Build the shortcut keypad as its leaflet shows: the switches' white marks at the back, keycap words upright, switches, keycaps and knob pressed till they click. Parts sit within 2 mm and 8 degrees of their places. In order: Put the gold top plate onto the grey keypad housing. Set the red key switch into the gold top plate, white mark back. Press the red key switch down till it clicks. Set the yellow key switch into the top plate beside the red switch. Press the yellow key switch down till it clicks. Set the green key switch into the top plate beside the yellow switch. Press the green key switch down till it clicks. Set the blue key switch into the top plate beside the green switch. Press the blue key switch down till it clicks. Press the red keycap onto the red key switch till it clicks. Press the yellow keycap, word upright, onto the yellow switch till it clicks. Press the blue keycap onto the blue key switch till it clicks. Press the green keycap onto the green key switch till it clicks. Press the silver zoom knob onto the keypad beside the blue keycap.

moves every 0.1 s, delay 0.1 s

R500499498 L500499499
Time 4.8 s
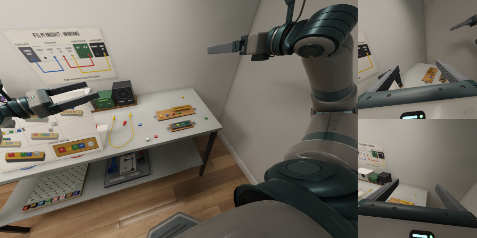C544 R541531380455529584588502547128e634569327 L409563359567507574574497433128e358607239

R500499499
R499498500
R497497502500499501500
R494496504501499502500
R491495507501498503500e498502503
R488494510501497504500e498501503
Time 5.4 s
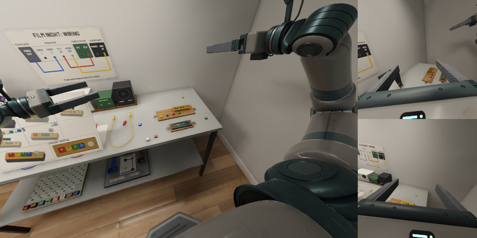C544 R540530381454529584588503548128e634568327 L409563359567507574574497433128e358607240

R486492513501497505500e498500504
R484491516502497506500e495501506
R481490519502496507500e494501507
R479489521503496508500e494501507
R477489524503495508500e494499507
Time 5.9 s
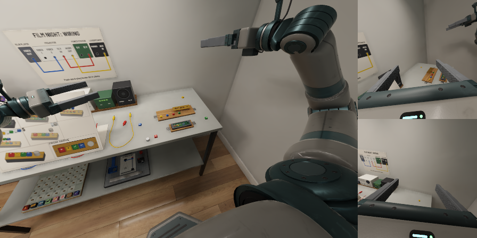C544 R534528388448524582585509551128e632568329 L409563359567507574574497433128e358607240

R476489526504495508500e493500508
R475490528504495508500e494500508
R474491530504495508500e492500510
R474492532505494509500e491499509
R473493533506494508500e492498509
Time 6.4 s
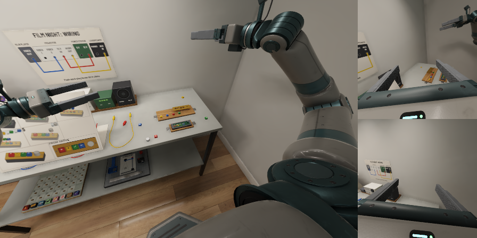C544 R524524399441514579580516558128e630567332 L409563359567507574574497433128e358607239

R473496533506494508500e492497509
R473498533507494507500e491497510 L500499498
R473501533507494506500e491495510
R473504532508493505500e491496510
R474508530508493504500e492495509
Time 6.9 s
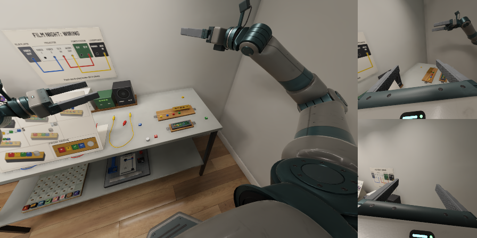C544 R513523413433502574573518565128e626566335 L409563359567507574574497433128e358607239

R475512528509492503500e491496509
R476516526509492502500e491495509
R477520524509491500500e490493510
R479524521509491499500e491493509
R481527517509490497500e491491509
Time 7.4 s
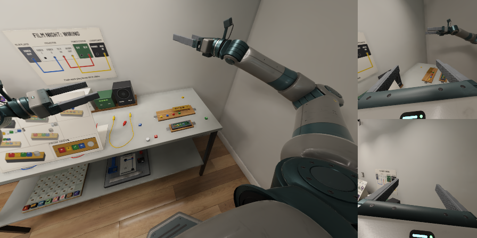C544 R503529424425491566565512575128e623563338 L409563358567507574574497433128e358607239

R483531513509490496500e492490508
R486535510509489495500
R488538506508489494500
R491541503507488492500
R494543500506488491500
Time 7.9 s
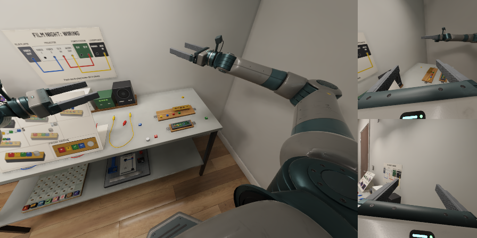C544 R497543430416488553553499584128e621560341 L409563358567507574574497433128e358607239

R498544498506488491500
R502546495505487491500
R505546493504487490500e495490505
R508545491503488489500e495488505
R510543490502488489500e496488505
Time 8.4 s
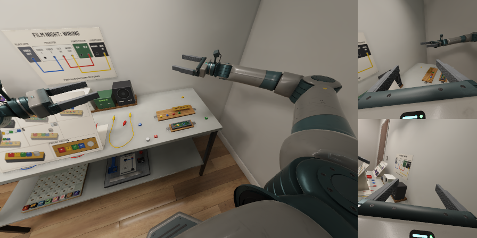C544 R497561429407496537537487592128e619557342 L409563358567507574574497433128e358607239

R513542489501489489500e495489504 Le500500501
R515540489501489490500e495490503
R517536489500490490500e495491504
R517532489500491491500e496493503
R517529489499492492500e497494502
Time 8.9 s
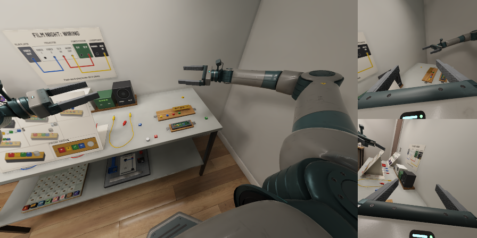C544 R502577425403508523521481596128e618552343 L409563358567507574574497433128e358607239

R516526490499493493500e497493501
R515522491499494493500
R512517492499495494500
R510513493499496495500
R507509494500497497500
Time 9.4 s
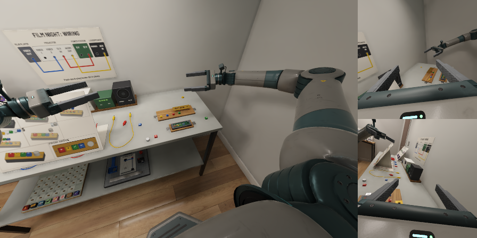C544 R509587422403518514510481598128e618550343 L409563358567507574574497433128e358607239

R504505496500498498500
R502502497
hold
hold
hold
hold
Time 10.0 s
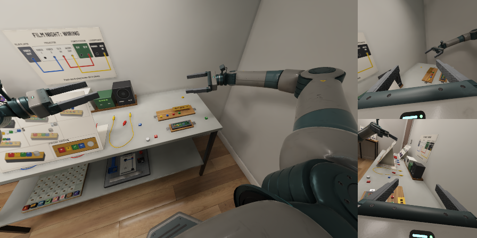C544 R510589421403520512508481598128e618550343 L409563358567507574574497433128e358607239

R500498498
R499497498
hold
hold
R500498498
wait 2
R498506498500497493460
R496513499499495486460
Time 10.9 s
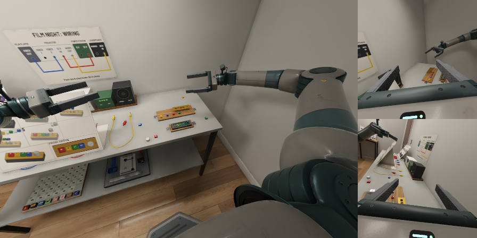C544 R510589421403520512508481598128e618550343 L409563358567507574574497433128e358607239

R494518500498492480460
R494520501498492477463e472482518
R495521500498491476500e469484519
R496522500498492476500e468487519
R497521500498492476500e465488520
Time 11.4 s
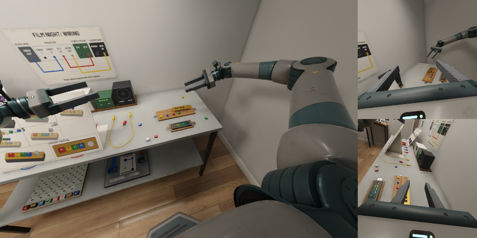C544 R508597421411546501492483598052e610544348 L409563358567507574574497433128e358607239

R497522499498492476500e463489520
R497522499498491476500e460492520
R497522499498491476500
R497523499498491476500
R498522499498492476500e453495518
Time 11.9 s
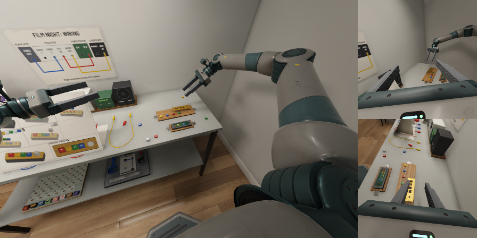C544 R507606421431571489476491597052e597539355 L409563358567507574574497433128e358607239

R499521499499493479500
R500519498499495483500
R500514498
R500508499
R500504498500499498500
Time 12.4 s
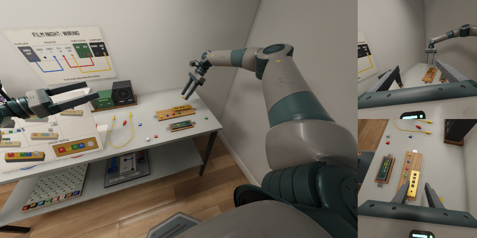C544 R507614421451585483467499594052e583537360 L410563358567507574574497433128e358606239

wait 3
R500499499
hold
hold
R494508492500502500500
R488519486500503499500e504512500
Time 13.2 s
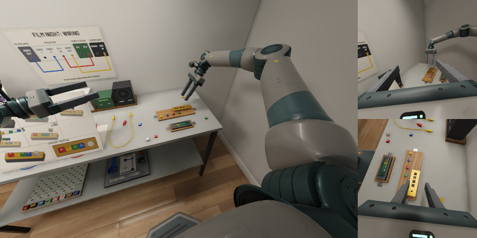C544 R507615421452586483466500594052e582538360 L410563358567507574574497433128e358606239

R485532482500505499500
R485539483500506499500
R490537488
R495530493
R498519497
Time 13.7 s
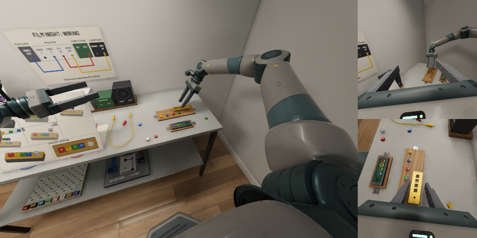C544 R502627416452586486472500596052e584543360 L410563358567507574574497433128e358606239

hold
hold
R500500499
hold
hold
hold
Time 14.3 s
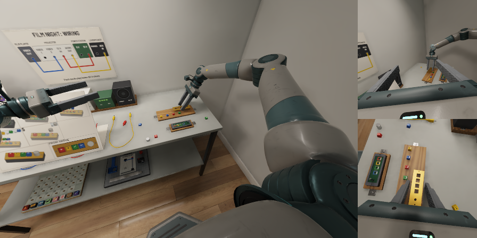C544 R501632415452586486473500596052e583545361 L410563358567507574574497433128e358606239

hold
R500498498501500500460
R500498498501500500460
R500498499500500500461
hold
R500496499
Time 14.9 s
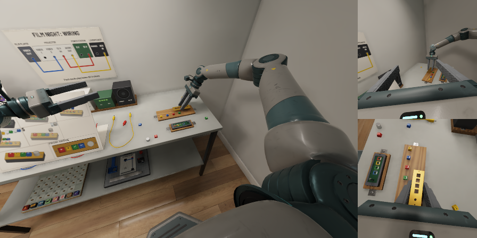C544 R501632415452586486473500596039e584545361 L410563358567507574574497433128e358606239

R500487497
R500476493
R500470479
R500471461500499501500
R499479446500498501500
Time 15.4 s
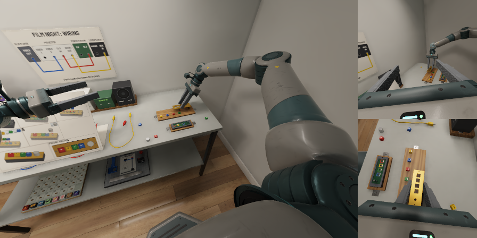C544 R501627414452586486473500596039e586542360 L410563358567507574574497433128e358606239

R499486438
R499493435500498500500
R499497434499498500500e530500485
R499499438499498500500e527507487
R499500445
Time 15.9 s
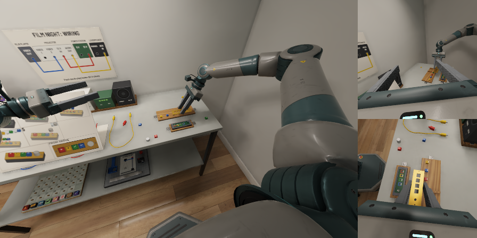C544 R501622391452586486471499596039e600536353 L409563358567507574574497433128e358607239

R499503459
R499505472
R499507484
R500507492
R500506497500499500500
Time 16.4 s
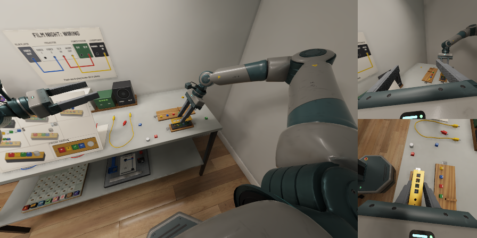C544 R501623376452586485470500595039e606538350 L409563358567507574574497433128e358607239

R501505499
R500503499
R500503499
hold
R500501499
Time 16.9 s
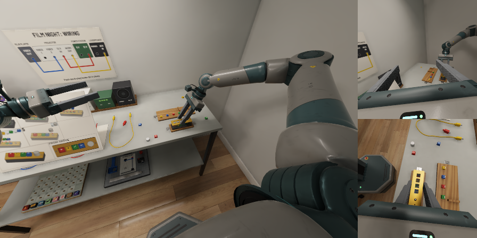C544 R501626375452586484469500595039e606540350 L409563358567507574574497433128e358607239

hold
R500500499
hold
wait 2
R501501499
R501504500
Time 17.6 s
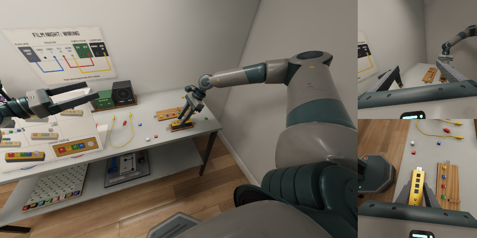C544 R501627375452586484469500595039e606540350 L409563358567507574574497433128e358607239

R501506500
R500507500
R500506499
R500505499
R500505498
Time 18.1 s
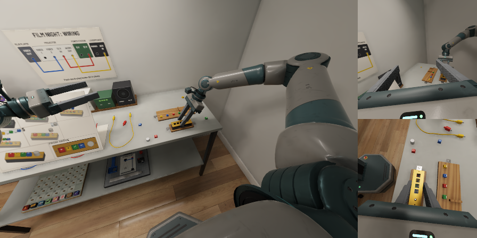C544 R501629375452586484469500595039e606541351 L409563358567507574574497433128e358607239

R500505498
R500505498
R500504499
R500504499
R500504499
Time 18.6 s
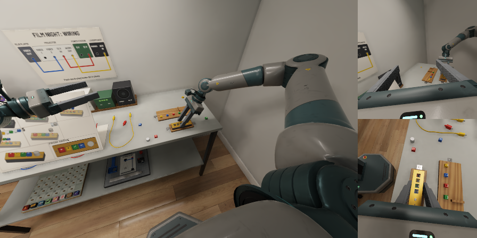C544 R501631375452586484469500595039e605542351 L409563358567507574574497433128e358607239

hold
hold
R500501499
R500500499500500500510
R500499499500500500509
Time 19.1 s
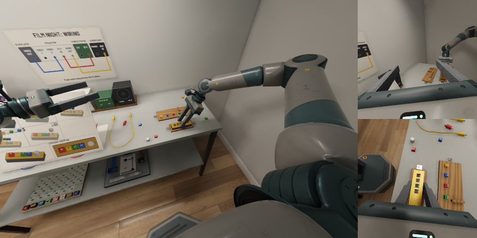C544 R501632375452586484469500595042e605543351 L409563359567507574574497433128e358607239

R500496499
R499485501
R497476505501500500475
R488475520e483489508
R480480536500499499500e466491517
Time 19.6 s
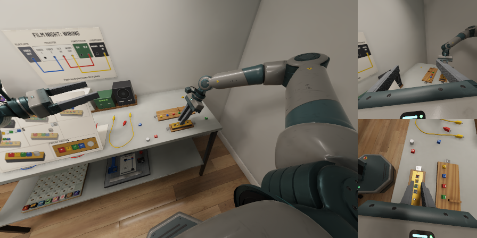C544 R500628376451586485469500595023e605542351 L409563358567507574574497433128e358607239

R473489549
R470497554500499499500
R473509548501499499500
R479519537
R487524522
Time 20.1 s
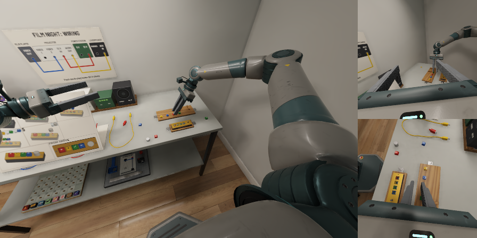C544 R490626395453587483467501595023e590541358 L410563358567507574574497433128e358607239

R493523511
R498517504
hold
hold
hold
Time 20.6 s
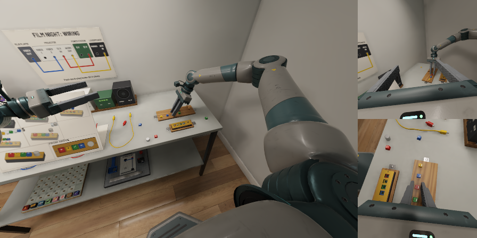C544 R488633399453587484467500595023e584546361 L410563358567507574574497433128e358607239

R500500499
hold
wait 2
R500499499500500500477
hold
hold
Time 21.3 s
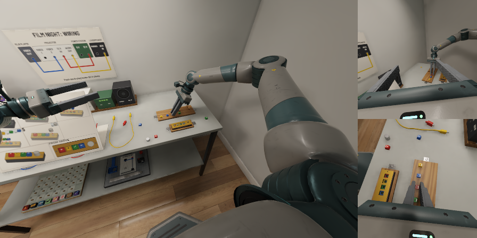C544 R488634399453587484468500595015e584546361 L410563358567507574574497433128e358607239

hold
R501497499
R501487498
R501476495e502486498
R502468481
R504468465500501500500
R505476450
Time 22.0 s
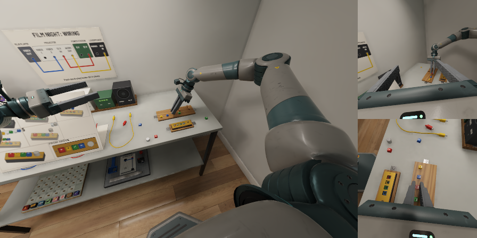C544 R488628398453587484468500595014e585543360 L410563358567507574574497433128e358607239

R507486441
R506497441e521489489
R505505448499500500500
R504511463
R502514477499501500500
